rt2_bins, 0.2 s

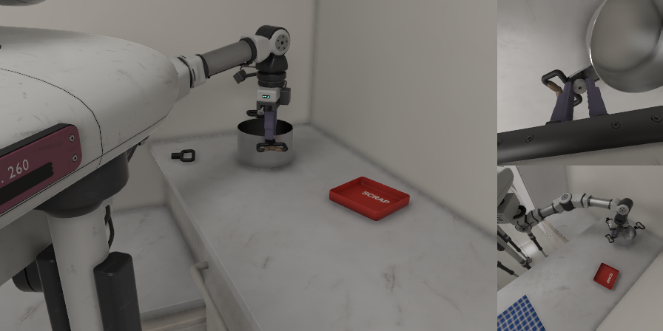R 892 -97 110, 0 -1 -100, 100 9 0, 19. Base. Camera -207 -430 518, 86 31 -40, 34 -94 0

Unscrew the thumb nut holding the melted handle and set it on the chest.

0 128 128 128 128 128 209 233 128 128 128
